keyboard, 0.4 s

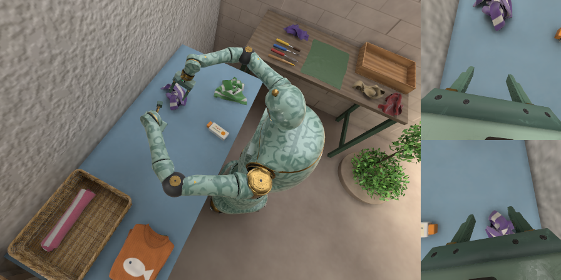R -74 949 727, -39 88 -28, -88 -25 41, 72. L -164 947 538, -3 88 48, 88 25 -41, 72. Base. Camera 1148, 11 90 43, 99 -12 0

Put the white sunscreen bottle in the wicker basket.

B -1 -31 0.0
